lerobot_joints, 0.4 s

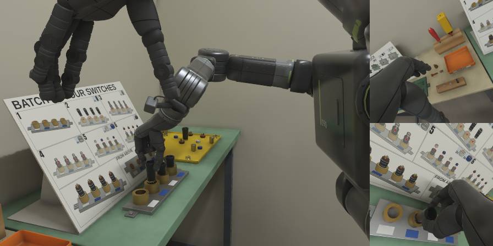R joints 105 12 -98 100 63 -97 114, 507 -9 81, 0 0 -100, 89 -46 0, 10, tips 15 28 124, 16 63 126, 6 45 63, -10 42 56, -22 41 51. L joints 107 71 -55 107 85 -102 33, 439 371 311, 0 0 -100, -100 0 0, 96, tips 15 12 123, 21 -106 124, 4 -106 125, -13 -107 122, -28 -104 102. Torso joints 216. Base. Camera 325 672 343, 13 -97 -22, -99 -13 -2
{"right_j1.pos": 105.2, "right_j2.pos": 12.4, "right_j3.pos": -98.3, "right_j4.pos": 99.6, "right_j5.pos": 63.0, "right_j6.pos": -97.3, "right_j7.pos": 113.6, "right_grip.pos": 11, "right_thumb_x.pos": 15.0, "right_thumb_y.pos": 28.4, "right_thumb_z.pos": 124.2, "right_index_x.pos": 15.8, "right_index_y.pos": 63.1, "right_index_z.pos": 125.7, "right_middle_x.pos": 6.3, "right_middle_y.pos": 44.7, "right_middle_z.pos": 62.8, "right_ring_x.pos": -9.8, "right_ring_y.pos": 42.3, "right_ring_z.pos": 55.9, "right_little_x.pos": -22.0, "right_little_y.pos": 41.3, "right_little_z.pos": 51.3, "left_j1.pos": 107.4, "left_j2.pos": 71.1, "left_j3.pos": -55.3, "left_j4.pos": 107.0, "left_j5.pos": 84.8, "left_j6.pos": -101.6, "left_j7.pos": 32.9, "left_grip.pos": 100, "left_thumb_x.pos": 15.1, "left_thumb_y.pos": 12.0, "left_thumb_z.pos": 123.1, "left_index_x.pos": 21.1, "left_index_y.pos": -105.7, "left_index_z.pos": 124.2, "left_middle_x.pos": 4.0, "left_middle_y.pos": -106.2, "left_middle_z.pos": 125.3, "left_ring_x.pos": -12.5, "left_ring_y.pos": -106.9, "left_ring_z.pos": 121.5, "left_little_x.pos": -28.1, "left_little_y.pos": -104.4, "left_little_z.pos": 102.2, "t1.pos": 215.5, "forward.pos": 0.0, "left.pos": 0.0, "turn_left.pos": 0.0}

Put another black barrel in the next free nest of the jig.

{"right_j1.pos": 104.1, "right_j2.pos": 12.4, "right_j3.pos": -99.0, "right_j4.pos": 99.7, "right_j5.pos": 62.0, "right_j6.pos": -96.8, "right_j7.pos": 114.2, "right_grip.pos": 0, "right_thumb_x.pos": 16.9, "right_thumb_y.pos": 46.8, "right_thumb_z.pos": 118.6, "right_index_x.pos": 18.3, "right_index_y.pos": 45.5, "right_index_z.pos": 119.8, "right_middle_x.pos": 6.3, "right_middle_y.pos": 44.8, "right_middle_z.pos": 62.8, "right_ring_x.pos": -9.9, "right_ring_y.pos": 42.5, "right_ring_z.pos": 55.6, "right_little_x.pos": -21.6, "right_little_y.pos": 41.3, "right_little_z.pos": 51.3, "left_j1.pos": 107.4, "left_j2.pos": 71.1, "left_j3.pos": -55.3, "left_j4.pos": 107.1, "left_j5.pos": 84.8, "left_j6.pos": -101.6, "left_j7.pos": 32.9, "left_grip.pos": 100, "left_thumb_x.pos": 15.1, "left_thumb_y.pos": 12.0, "left_thumb_z.pos": 123.1, "left_index_x.pos": 21.1, "left_index_y.pos": -105.7, "left_index_z.pos": 124.2, "left_middle_x.pos": 4.0, "left_middle_y.pos": -106.2, "left_middle_z.pos": 125.3, "left_ring_x.pos": -12.5, "left_ring_y.pos": -106.9, "left_ring_z.pos": 121.5, "left_little_x.pos": -28.1, "left_little_y.pos": -104.4, "left_little_z.pos": 102.2, "t1.pos": 215.5, "forward.pos": 0.2, "left.pos": 0.2, "turn_left.pos": 0.0}
